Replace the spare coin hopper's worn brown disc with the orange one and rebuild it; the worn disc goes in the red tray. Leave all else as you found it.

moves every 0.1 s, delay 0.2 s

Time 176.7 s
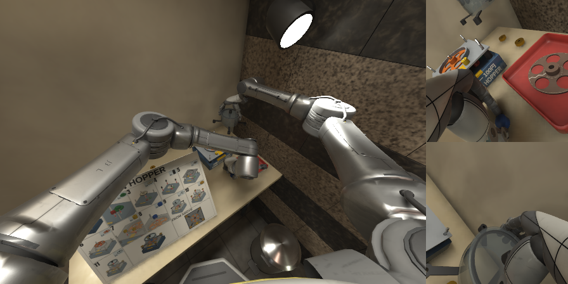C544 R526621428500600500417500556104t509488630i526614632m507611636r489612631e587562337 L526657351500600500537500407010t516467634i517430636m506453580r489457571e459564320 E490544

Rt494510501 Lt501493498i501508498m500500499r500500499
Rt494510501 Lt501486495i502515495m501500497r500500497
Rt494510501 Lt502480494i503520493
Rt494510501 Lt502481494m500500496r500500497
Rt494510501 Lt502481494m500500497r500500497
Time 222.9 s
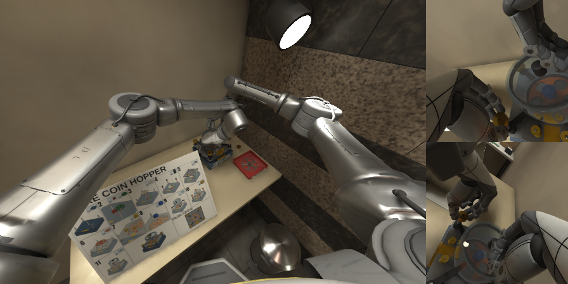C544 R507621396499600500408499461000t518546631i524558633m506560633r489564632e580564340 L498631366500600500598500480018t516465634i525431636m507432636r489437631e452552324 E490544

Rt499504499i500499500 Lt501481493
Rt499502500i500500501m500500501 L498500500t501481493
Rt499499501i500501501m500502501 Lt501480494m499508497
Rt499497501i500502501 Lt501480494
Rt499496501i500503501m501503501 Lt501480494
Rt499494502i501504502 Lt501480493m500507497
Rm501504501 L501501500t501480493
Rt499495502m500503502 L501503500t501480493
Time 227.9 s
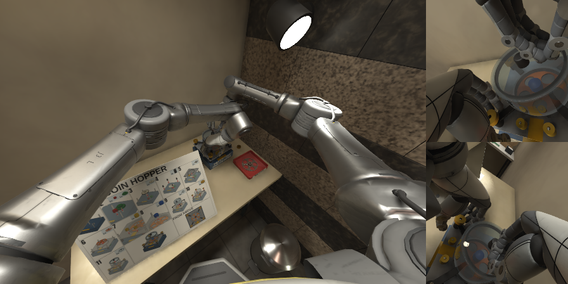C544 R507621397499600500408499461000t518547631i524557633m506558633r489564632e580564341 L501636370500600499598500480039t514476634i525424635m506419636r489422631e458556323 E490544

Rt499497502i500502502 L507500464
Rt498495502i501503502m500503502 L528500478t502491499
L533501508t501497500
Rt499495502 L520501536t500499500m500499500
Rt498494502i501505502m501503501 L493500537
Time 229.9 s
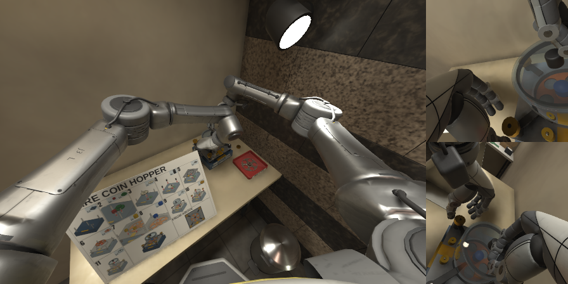C544 R507621396499600500408499461000t518546631i524558633m507560633r489564632e581564340 L494636362501600501598500480040t514478634i525423636m506423635r489421631e447554324 E490544

Rt499498501 L492500537t500501500i501507499
Rt499498501 L470500521t500501500i500507499
Rt499498501 L466501492i500501500m501504499
Rt499498501 L480500468
Rt499499501i500501501 L507500464m501500500
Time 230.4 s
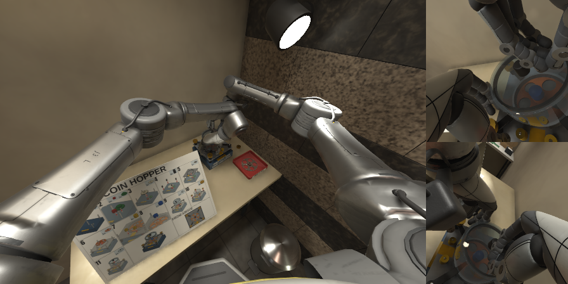C544 R506621396499600500408499461000t518547631i524558633m506561634r489564632e579564340 L496636371500600500598500480037t514476634i525423635m506422635r489421631e454555323 E490544

Rt499499501 L529500478t502491499m500499500
Rt499499501 L533501509t500497500
Rt499498501i500502501 L520501537t500499500
Rt499496501i500503501 L492500538i501507499
Rt499495502m500502502 L470500520i500508499m501507499e475500503
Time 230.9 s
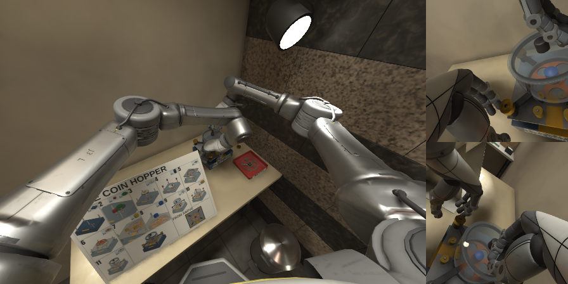C544 R507621397499600500408499461000t518547632i524558633m506560634r489564632e580565341 L501636362500600500598500480041t514476634i524416636m507422635r489422631e455555324 E490544

Ri501504502m500502501 L466501491i500502500m500505500
Rt499498501i500502501m500501501 L480500468i500500501m500501500
Rt499501500i500500501m500500501 L507501465i500499500
Rt499501500 L528500479t502491499
Rt499501500 L533501509t500498500
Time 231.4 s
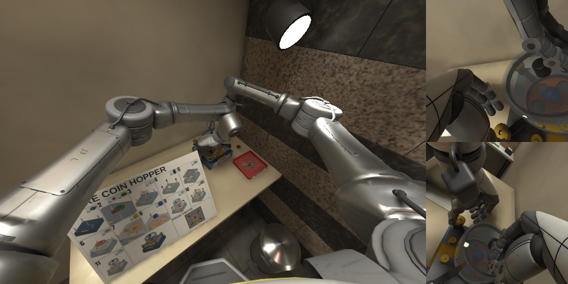C544 R506621396499600500408499461000t518547631i524558633m506561633r489564632e580564340 L493636365501600500598499480044t513483635i525423636m506423635r489421631e447554324 E490544

Rt499500501i500501501m500501501 L520501536
Rt499498501i500503501m500502501 L492500537
Rt499496501 L470500520i500507499m501507499
Rt499495502i501504502 L466501492i500501500
Rt498494502m500502501 L480500468m500501500
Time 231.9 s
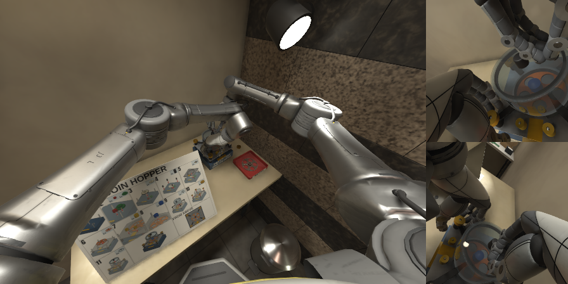C544 R507621397499600500408499461000t518547632i524558633m506560634r489564632e580565341 L501636370500600499598500480040t514476634i525422635m506419636r489421631e458556323 E490544

Rt499498501i500502501m500501501 L507500464
Rt499500501i500501501 L528500476t502491499
Rt499500501 L529501489t500497500
Rt499499501 L513501497t500499500
Rt499497501i500502501 L501500500t500501500
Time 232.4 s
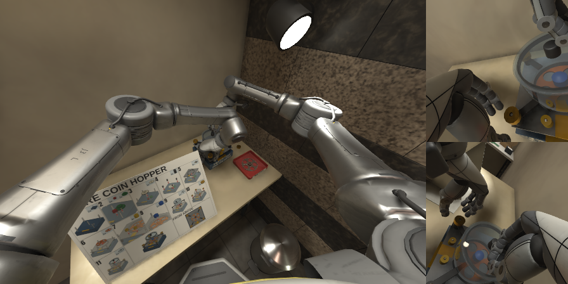C544 R507621396499600500408500461000t518546631i524558633m506560633r489564632e581565341 L498636360501600501598500480038t514476634i525423635m506423635r489421631e451554324 E490544

Rt499495501m500501501
Rt499494502i501504502 L500500503
Rm500502501 L504500522i500502500
Rt499497501i500503501m500502501 L506500541
Rt499499501i500502501 L490500540
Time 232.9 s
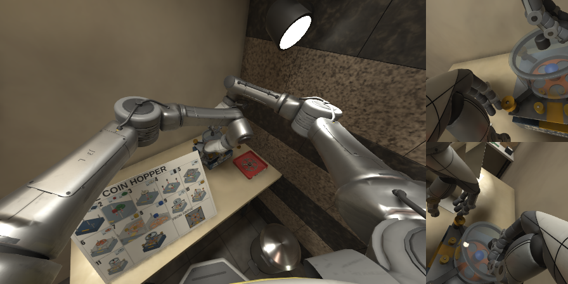C544 R507621396499600500408499461000t518546631i524558633m506560633r489564632e580565341 L501636359500600500598500480038t514476634i524422635m506423635r489422631e454555324 E490544

Rt499498501i500503501 L471501521i501508499
Rt499500501i500501501m500500501 L467501491i500501500
Rt499502499i500499500 L480500468i500499500e466497503
Rt499502500 L507501464e492505500
Rt499501500i500500501 L529500478t502490499e522508498
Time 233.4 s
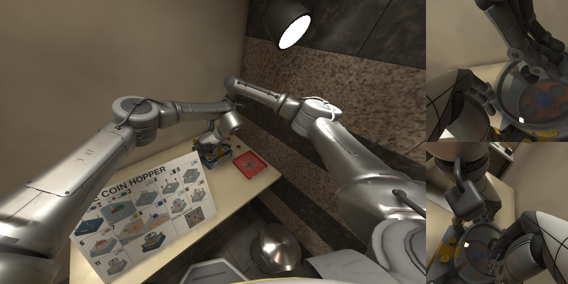C544 R506621396499600500408499461000t518547631i524558633m506561633r489564632e580564340 L493636370501600500598499480042t513481635i525424635m506422635r489422631e450554323 E490544

Rt499500500 L534501508t501497500e539507496
Rt499499501i500501501m500501501 L520501536t500499500
Rt499497501i500503501m500502501 L492501538i501507499
Rt499496502 L470500521i500508499
Rt499495502i501504502m500503501 L466501492i500502500m501504499
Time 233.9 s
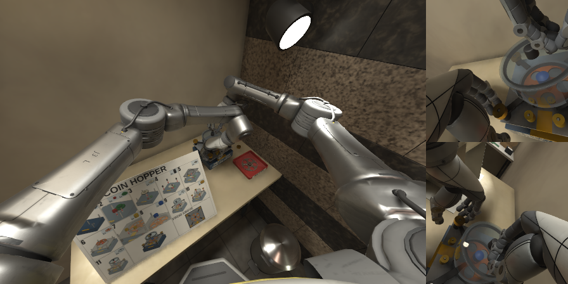C544 R507621397499600500408499461000t518546631i524557633m506560633r489564632e580565341 L502636367499600500598501481043t514476634i525416636m505416636r489422631e458556323 E490544

Rt499496502i500502502 L480500468i500500501m500501500
Rt499499501i500501501m500501501 L507500464i500499500
Rt499499501 L528500478t502491499
Rt499498501i500502501 L533501509t500497500
Rt499496501i500503501m500501501 L520501536t500499500
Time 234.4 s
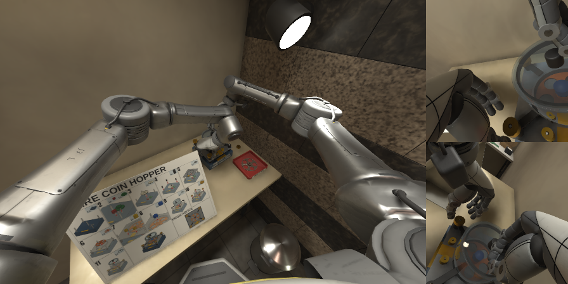C544 R507621396499600500408500461000t518547632i524558633m506561634r489564632e581565341 L496635361501600501598500480038t514477634i525423636m506423635r489421631e451555324 E490544

Rt499495502i501504502 L492500537t500501500
Rt499494502m500502501 L470500520t500501500i500507499
Rt499497501i500503501m500501501 L467500492i500502500
Rt499499501i500501501 L481500468
Rt499499501 L507501464i500499501
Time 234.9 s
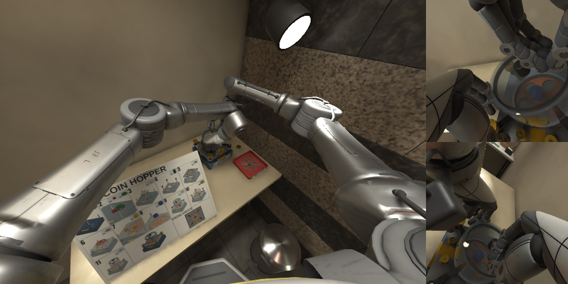C544 R506621396499600500408499461000t518547631i524558633m506561634r489564632e579564340 L496636371500600500598500480038t514476634i525422635m506422636r489421631e454555323 E490544

Rt499502500i500499501m500499501 L528500477t502491499i500499500
Rt499502499 L533500508t500497500
Rt499500501i500501501m500501501 L519501537t500499500
Rt499498501i500503501 L492501539i501507499
Rt499497501i501504501m500503501 L469500524t500501500i501510499
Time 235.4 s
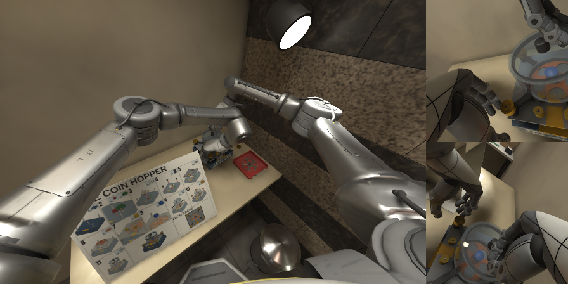C544 R507621397499600500408499461000t518546632i524557633m506560634r489564632e580565341 L501636362500600500598500480040t514476634i523416636m506423636r489422631e455555324 E490544

Rt499495501i501504501 L467501493i500502500e461496505
Rt498494502 L480500468e464497503
Rt499495502 L507501463
Rt499500501i500500501m500500501 L527500474t502490499i500499500
Rt500506498i499497500m500499500 L529500488t500497500
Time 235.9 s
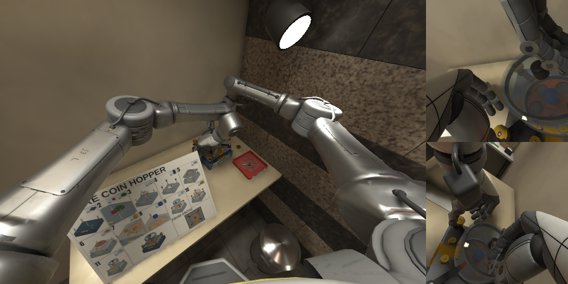C544 R506621396499600500408499461000t518547631i524558633m506561633r489564632e580564340 L493636365501600500598499480045t513484635i525423635m506423636r489422631e447554323 E490544

Rt500508497i499496499m500499500 Lt500499500
Rt500505498i499498499
Rt499502500i500500501m500501501 L499501500i500503500
R502514500t499500500 L499500500i500504500
R502504500t498495502i500505502m501506502r500504500 L497495501
